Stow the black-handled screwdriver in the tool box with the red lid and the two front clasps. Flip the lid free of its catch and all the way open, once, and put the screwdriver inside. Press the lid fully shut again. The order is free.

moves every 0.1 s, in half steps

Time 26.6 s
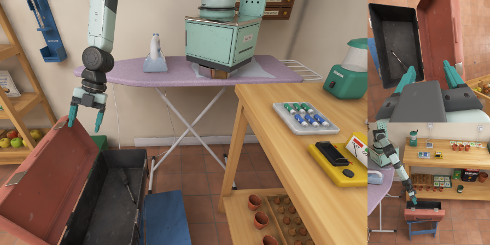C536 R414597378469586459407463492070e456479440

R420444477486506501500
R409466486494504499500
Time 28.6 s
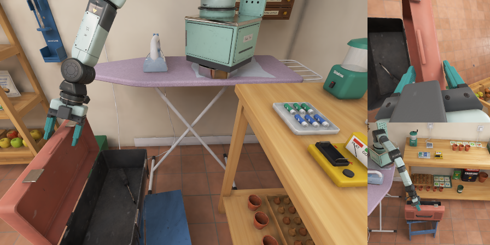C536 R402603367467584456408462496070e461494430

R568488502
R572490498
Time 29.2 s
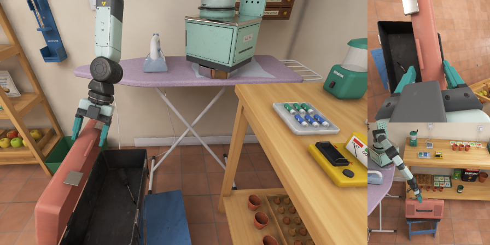C536 R425603365468584456407462496070e458486435

R566532480e510524483
R566540482e509534485
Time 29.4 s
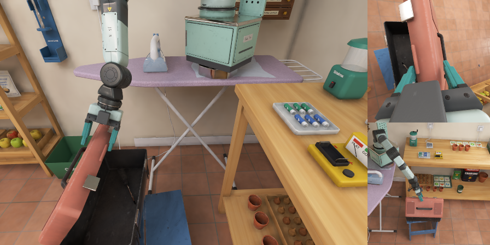C536 R433607363468584456407463496070e459488433

R564544485500500502500e507544489
R559548491499500508500e507550491
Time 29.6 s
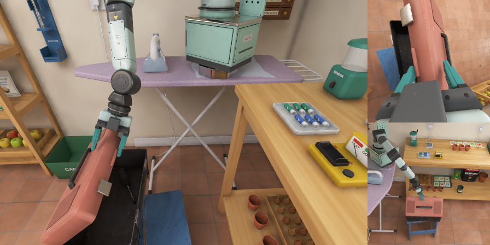C536 R439611361467584456408461496070e459493432

R556550497499500514500e511558491
R552552501498500522500e517566485
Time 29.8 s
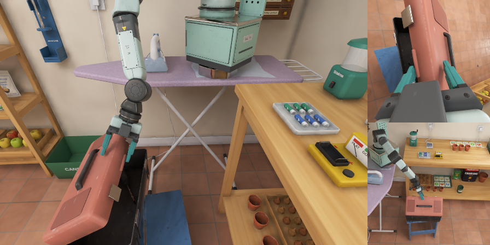C536 R445617361462581456410456496070e460499431

R546554502500500528500
R540556502499500534500
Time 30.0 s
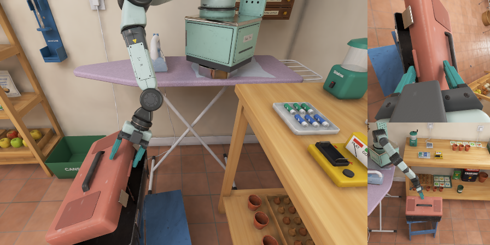C536 R450623361453576456416446496070e463506428

R534556501499500536500
R530554503499500536500e568574452
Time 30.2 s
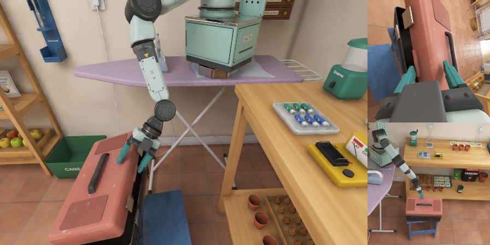C536 R454629362443569455424435496070e468515425

R526556502499500536500e590568440
R520550502497500532500e593566448
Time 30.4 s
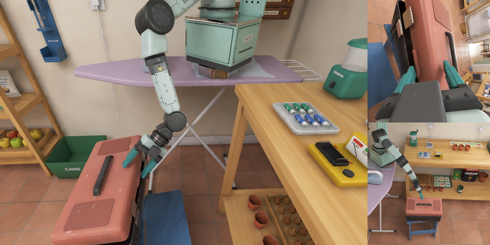C536 R456635362435561455433426497070e478522419

R516546501497500530500e590568464
R512538501500500524500e578562479
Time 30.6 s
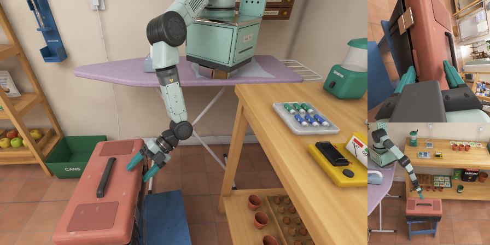C536 R458640362429553454441419497070e487530415

R510532501500500520500e567552488
R504520500499500512500e545534494
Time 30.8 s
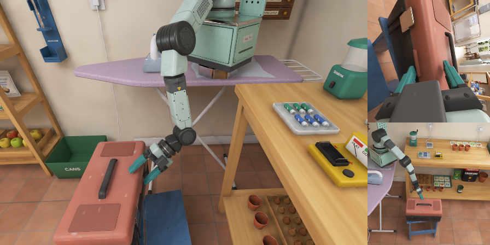C536 R458643362426548454446416498071e495536413

hold
hold
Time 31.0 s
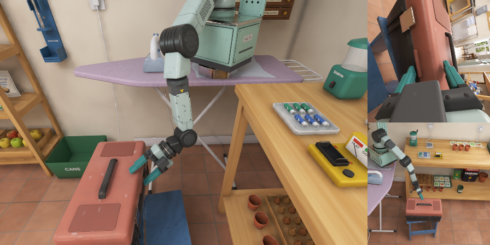C536 R458643362425547454448415498071e497537413

R504506502
hold
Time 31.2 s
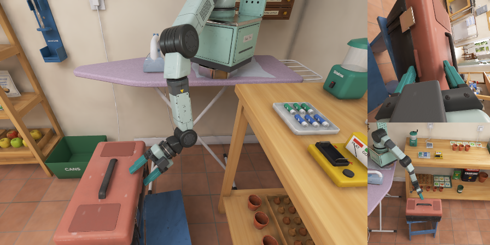C536 R458643362425547454448415498071e498538413

R522502504502500498523e511492489
R554494507e533478469
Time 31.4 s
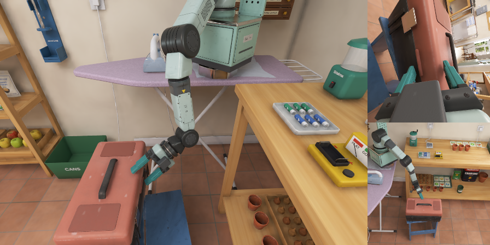C536 R461643362425547454448415498073e499537412

R574478521e548458452
R575460539500500498500e555442445
